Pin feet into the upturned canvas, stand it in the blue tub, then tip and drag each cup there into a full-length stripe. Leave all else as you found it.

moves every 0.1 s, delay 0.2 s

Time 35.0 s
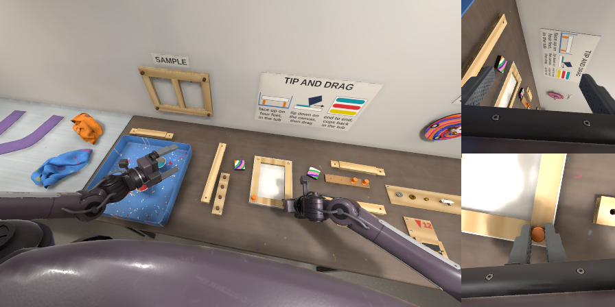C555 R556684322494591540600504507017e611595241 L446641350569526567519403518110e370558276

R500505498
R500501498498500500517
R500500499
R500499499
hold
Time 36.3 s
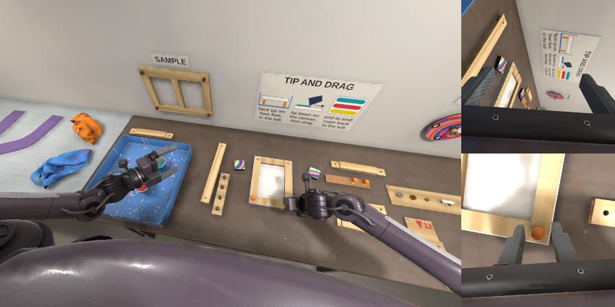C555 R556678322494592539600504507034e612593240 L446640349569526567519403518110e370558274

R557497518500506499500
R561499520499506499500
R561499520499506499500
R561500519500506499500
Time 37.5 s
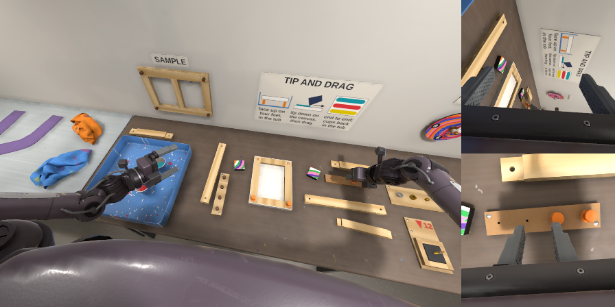C555 R628676346506593537598501482034e615584249 L446640349569526567519403518110e370558274

hold
R500499499
R500499499500501500500
R500499499
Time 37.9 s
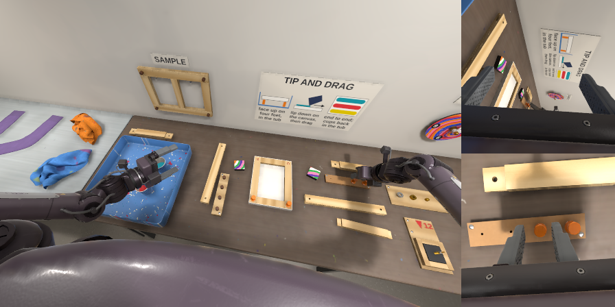C555 R633678348506593537598500482034e613585254 L446640349569526567519403518110e370558274

hold
R500500499
R500503499
R500508499
R500512499
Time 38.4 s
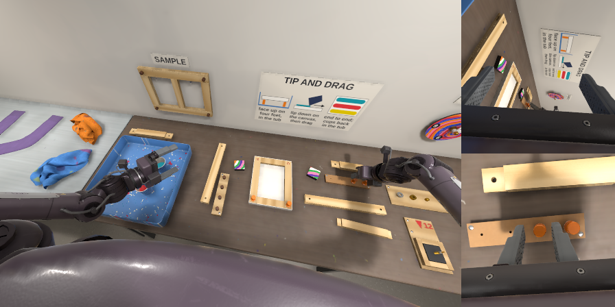C555 R634678348507593537598501481034e613585254 L446640349569526567519403518110e370558274

R499514499
R499511499
R499507499500500500466
hold
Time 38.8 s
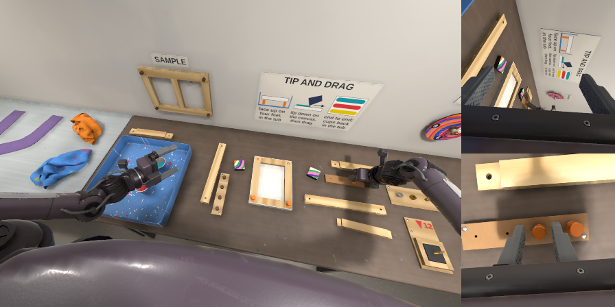C555 R634683348507593537598501481034e611587256 L446640349569526567519403518110e370558274

R500500499
hold
hold
hold
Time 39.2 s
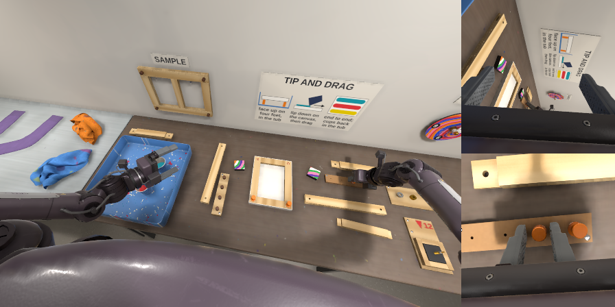C555 R634685348507593537598501481022e610588257 L446640349569526567519403518110e370558274

R500498499
R500494499
R499487499
R495477499
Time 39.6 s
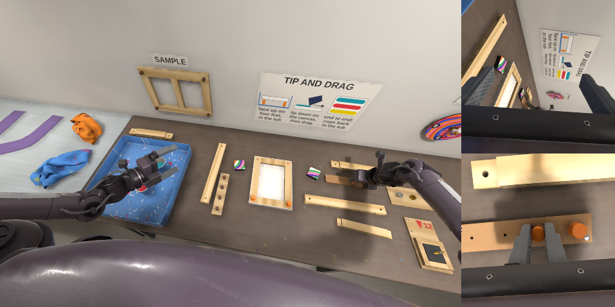C555 R634685348506593537598501481017e610587257 L446640349569526567519403518110e370558274

R488471501500499500500
R472477505500498500500
R455488510500497500500
R444495513500496500500
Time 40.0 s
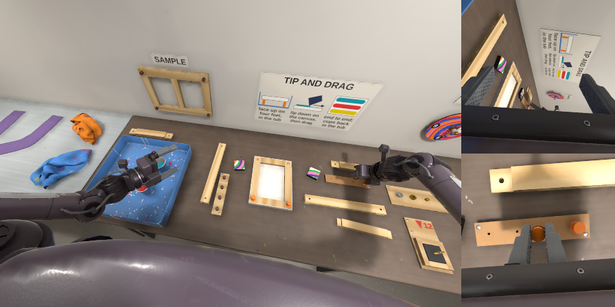C555 R630675349507593537598500482017e613584254 L446640349569526567519403518110e370558274

R440498514500495500500
R440498513500495500500
R441498513500495500500
R441499513500495500500
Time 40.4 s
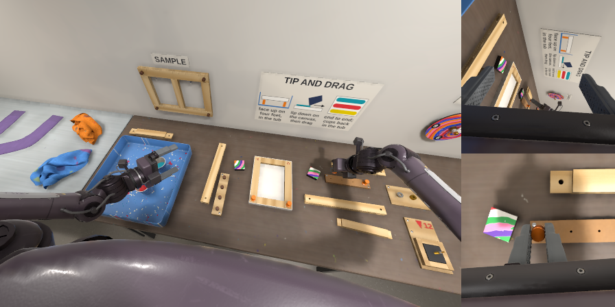C555 R606673355504593537599500488017e611586256 L446641349569526567519403518110e370558274

R441499513500496500500e478514520
R441498513500496500500
R441499513500495500500
R441498513500495500500
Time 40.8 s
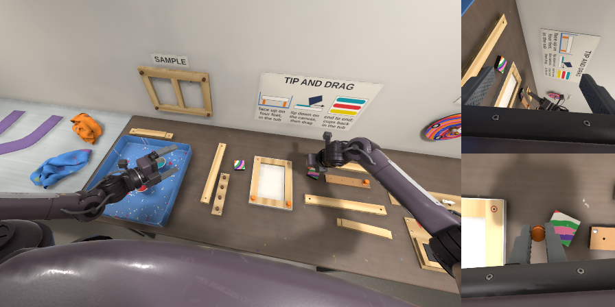C555 R580673361502593537600500495017e604591263 L446640349569526567519403518110e370558274

R441498513500496500500
R442498513501496500500
R443499513501496500500
R449504511500496500500
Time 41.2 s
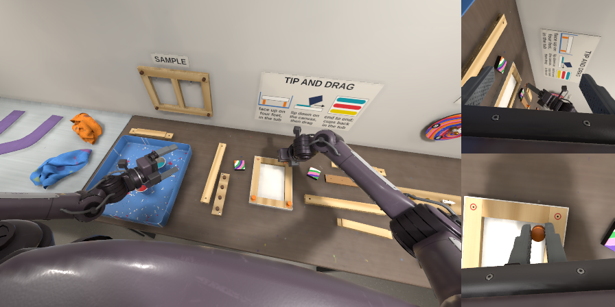C555 R554672367499593537600500502017e593595273 L446640349569526567519403518110e370558274

R458508509500497500500
R471510505
R483509503
R493506500
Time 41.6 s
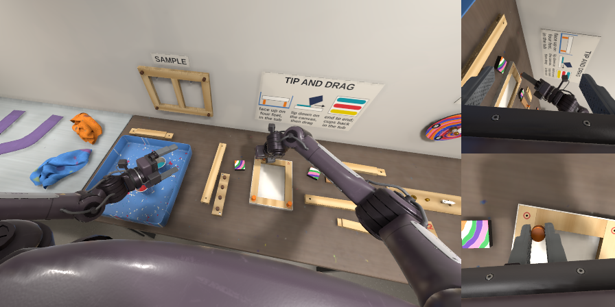C555 R533675372498593537600500507017e579596282 L446640349569526567518403518110e370558274

hold
hold
hold
R500501508501500501500
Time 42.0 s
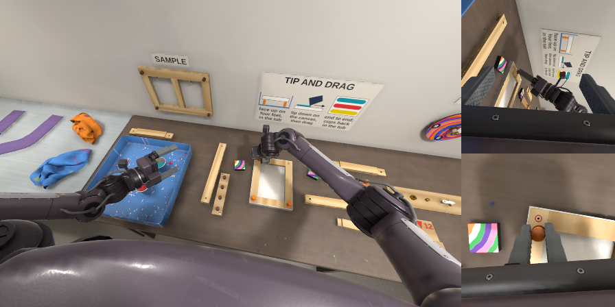C555 R530677373498593537600500507017e574596284 L447640349569526567519403518110e370558274

R500503515
R500506511501500501500
R501508503
R501506499
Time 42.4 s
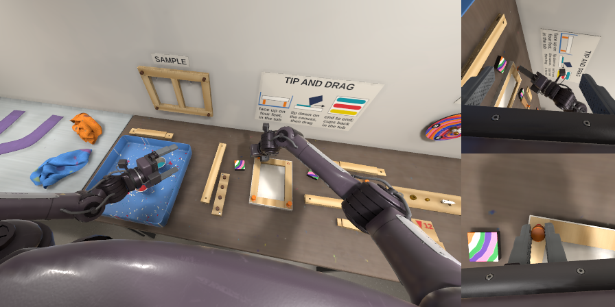C555 R529678378497592538600501507017e572595286 L446640349569526567519403518110e370558274

hold
hold
hold
R501501498
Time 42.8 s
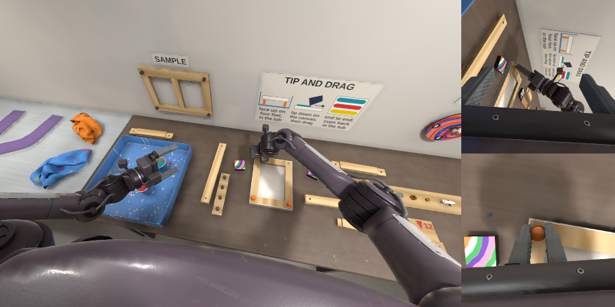C555 R529681378496592538600501507017e570596286 L446640349569526567519403518110e370558274

R501504498
R501507498
R501509498
R501511498
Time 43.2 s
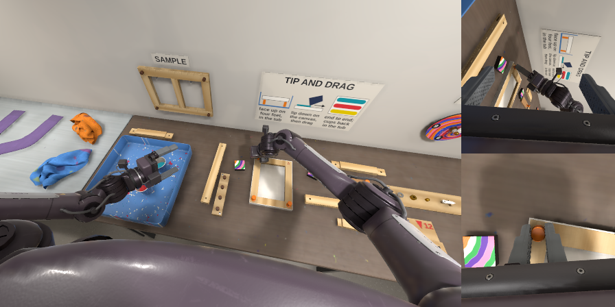C555 R529682378496592539600501507017e570596286 L446640349569526567519403518110e370558274

R501513498
hold
hold
R501504498
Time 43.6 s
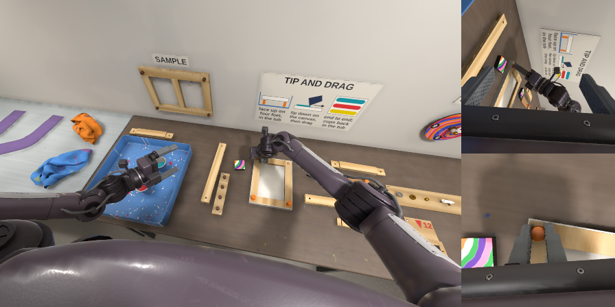C555 R529684379496592540600501507017e568596288 L446640349569526567519403518110e370558275

R501500498499500500517
R501499498
hold
hold
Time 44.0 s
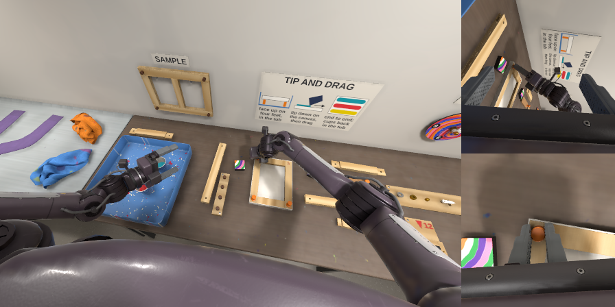C555 R529684378496592539600501507017e569596287 L446641349569526567519403518110e370558274

hold
R501498498
R501497498
R501489499
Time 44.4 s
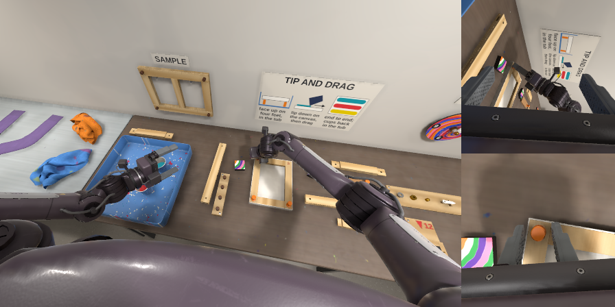C555 R529684378496592539600501507034e569596286 L446640349569526567518403518110e370558274

R503481498
R515479495e515499495
R529482491500502500500e523501490
R545489486500503500500e531500485
